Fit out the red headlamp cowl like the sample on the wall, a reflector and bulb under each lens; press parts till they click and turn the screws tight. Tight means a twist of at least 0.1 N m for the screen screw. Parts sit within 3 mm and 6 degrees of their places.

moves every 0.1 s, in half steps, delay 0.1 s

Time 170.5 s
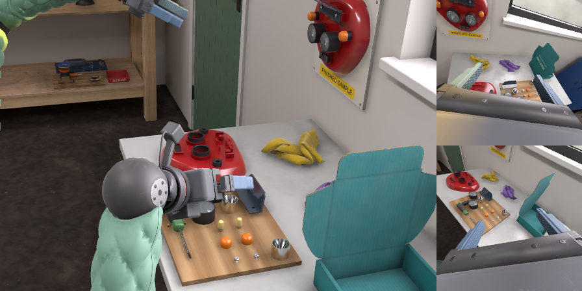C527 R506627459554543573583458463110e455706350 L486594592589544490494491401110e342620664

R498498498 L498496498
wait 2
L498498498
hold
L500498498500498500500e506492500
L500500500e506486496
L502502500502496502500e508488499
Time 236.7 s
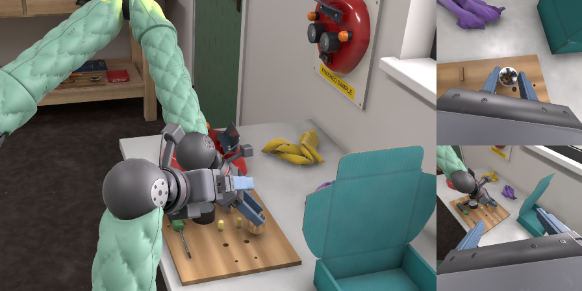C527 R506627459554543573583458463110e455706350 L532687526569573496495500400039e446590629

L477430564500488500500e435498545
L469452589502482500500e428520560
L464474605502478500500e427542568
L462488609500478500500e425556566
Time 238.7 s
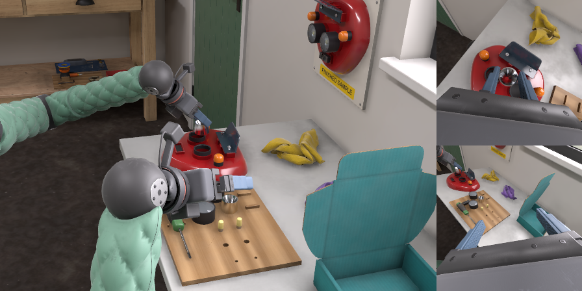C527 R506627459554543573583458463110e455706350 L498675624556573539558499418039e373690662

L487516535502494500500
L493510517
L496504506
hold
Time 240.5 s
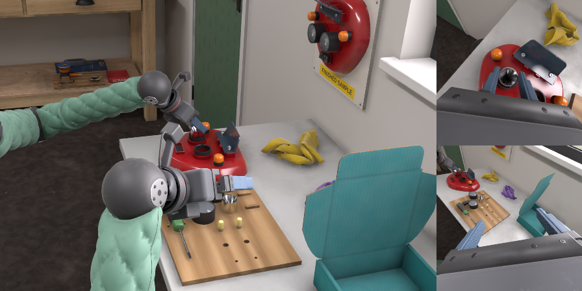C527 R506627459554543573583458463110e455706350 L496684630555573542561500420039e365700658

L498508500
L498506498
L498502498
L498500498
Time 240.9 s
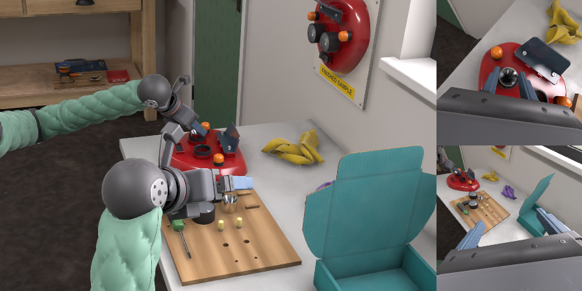C527 R506627459554543573583458463110e455706350 L496687630555572542561500420039e364701658

hold
hold
L498496498500500500500
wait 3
L498496500500500500510
hold
hold
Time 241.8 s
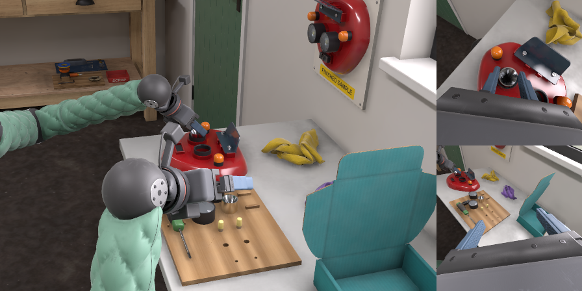C527 R506627459554543573583458463110e455706350 L496687630555572542561500420039e364701658

L498496498
hold
hold
L498478496
L499458490500504500500
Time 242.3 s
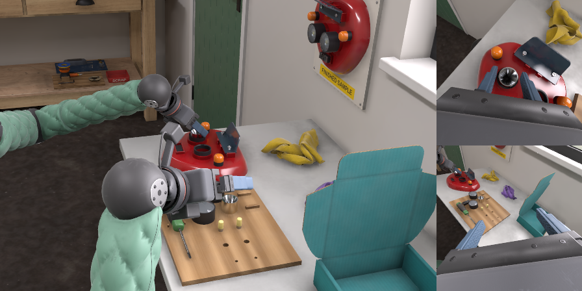C527 R506627459554543573583458463110e455706350 L496687630555572542561500420049e364701658

L509448461500512500500
L519452428500522500507
L527470402500530500500
L529486387500534500500
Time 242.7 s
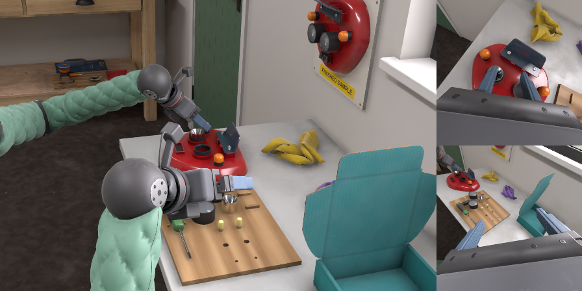C527 R506627459554543573583458463110e455706350 L499677620559572535551500414049e370694660

L529496385500534500500
L529498383500536500500
L527498384498536500500
L527498384498536500500
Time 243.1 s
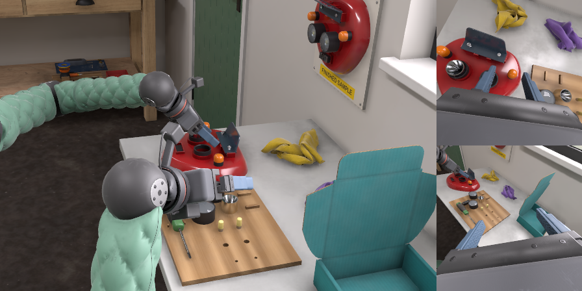C527 R506627459554543573583458463110e455706350 L506677596566573520528501404056e380680664

L525496388498536500500
L524498396498534500500
L523498404498530500500
L521500408500528500500
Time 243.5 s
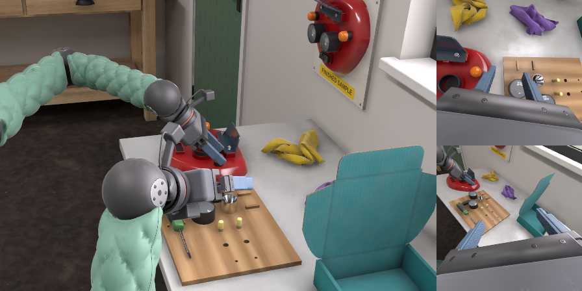C527 R506627459554543573583458463110e455706350 L512677573568573503504500400056e392654667

L519504410500526500500
L516512419498522500500
L513518431498518500500
L508520453498512500500
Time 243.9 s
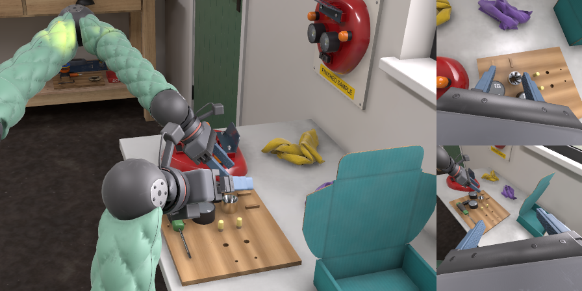C527 R506627458554542573583458463110e455706350 L516679557568573493489501401056e404620662

L504518474
L499508490
hold
L498496498
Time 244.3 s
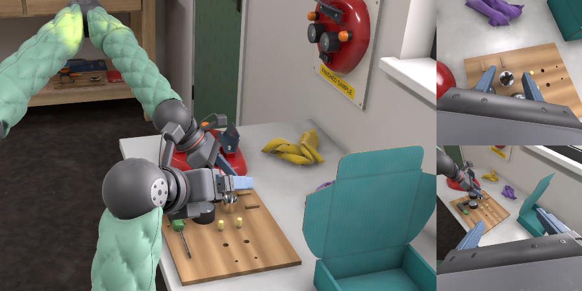C527 R506627459554543573583458463110e455706350 L517683551567573489484500401056e411612658

hold
L500500498e512502497
L500512500e516504495
L498526500
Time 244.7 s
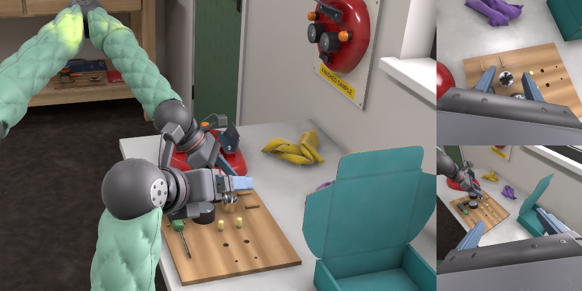C527 R506627458554542573583458463110e455706350 L518683550567573489483500401056e411613658

L498534498
L498534498
L498528498
L498516498
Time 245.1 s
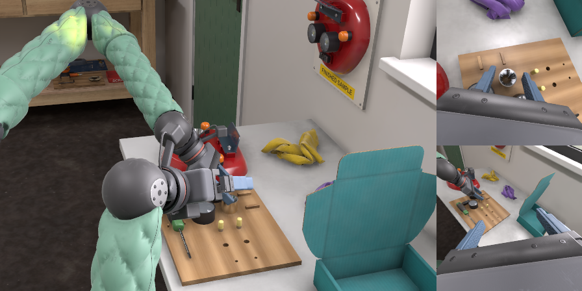C527 R506627459554543573583458463110e455706350 L518691551567573489484500401056e413614657

L498506498
hold
L498496500
L498494500500500500480
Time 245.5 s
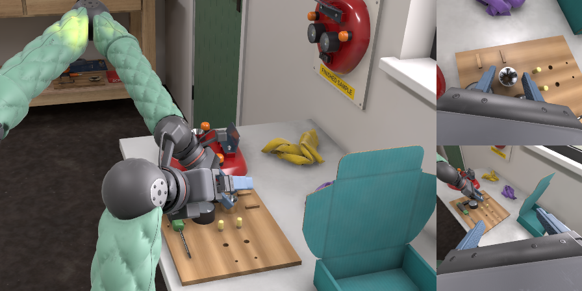C527 R506627459554543573583458463110e455706350 L518693550567573489484500401056e414614657

hold
hold
hold
L498498498502500500495
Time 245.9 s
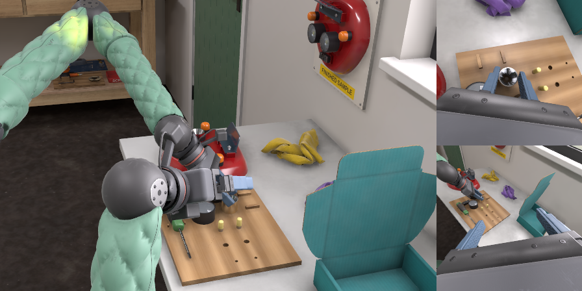C527 R506627459554543573583458463110e455706350 L518693551567573488484500401040e414614657

hold
L498498498500500500500
hold
hold
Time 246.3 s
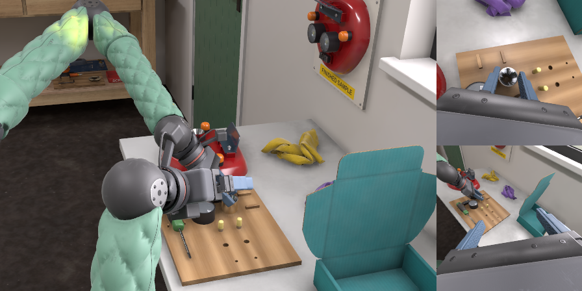C527 R506627459554543573583458463110e455706350 L518693550567573489484500401039e415614657

L498476500
L496454502e490490501
L491428517500494500500e473502510
L487416537500486500500e459518519
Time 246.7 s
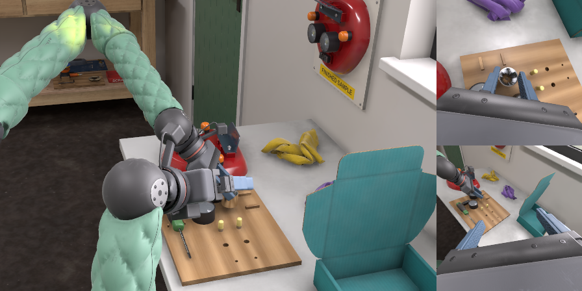C527 R506627459554543573583458463110e455706350 L518687551567573489484500401039e413613657

L479428566500476500500e448552528
L473452590500468500500e442594533
L471476598500464500500e444626532
L471490598502464500500e455642519
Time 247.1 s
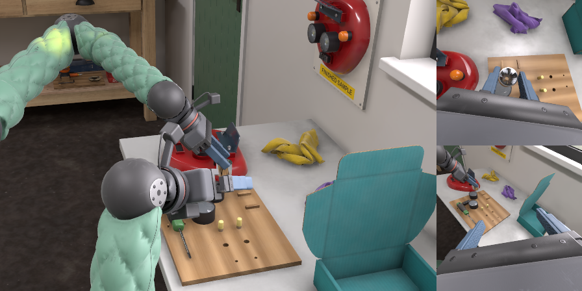C527 R506627459554542573583458463110e455706350 L513674567568574501503499400039e400628664

L469498599502464500500e459642509
L468498603502462500500e460628499
L464500607502460500500e456616495
L464502607502460500500
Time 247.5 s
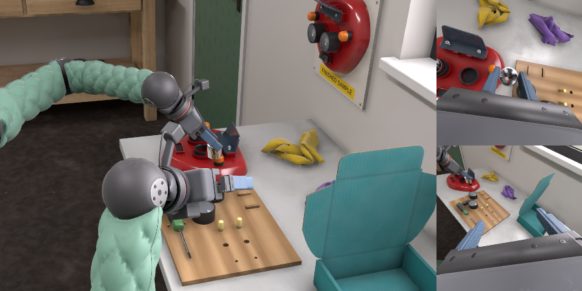C527 R506627458554543573583458463110e455706350 L507674588565574519528499404039e389661667

L469510597502466500500
L474518578502476500500
L482520554502486500500
L488518531502492500500
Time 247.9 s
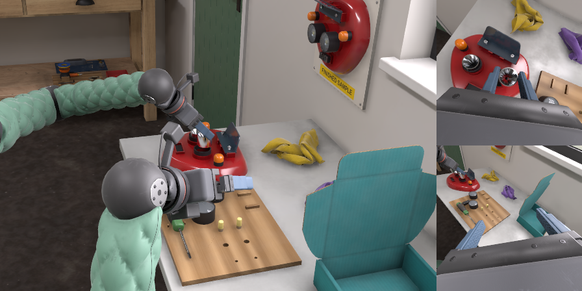C527 R506627459554543573583458463110e455706350 L501677607560574532548499412039e380683663

L493512515
hold
hold
hold
L498498500
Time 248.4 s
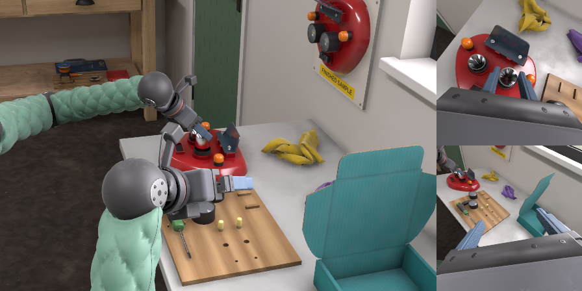C527 R506627459554543573583458463110e455706350 L500679610559574534550500413039e377688662

L498500500
L498504500
L498506498
L498508498
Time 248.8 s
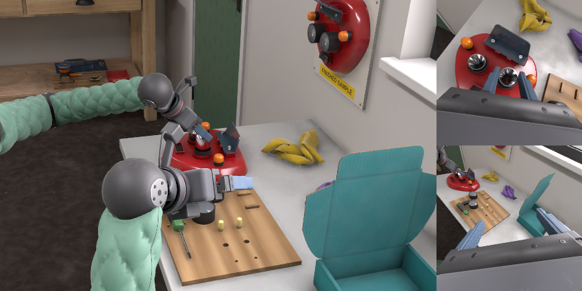C527 R506627459554543573583458463110e455706350 L500681610559574534550500413039e376689662

L498508498
L498508498
L498508498
L498508498
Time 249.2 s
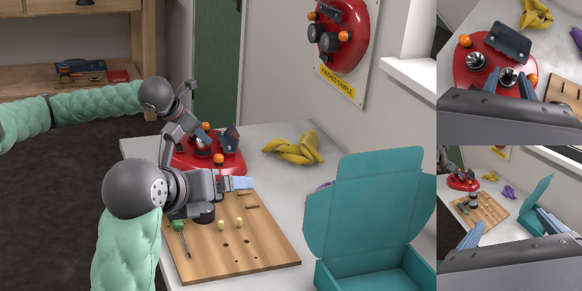C527 R506627459554543573583458463110e455706350 L500683610559574534550500413039e375690662

L496508498
L496508498
L498508498
L498508498
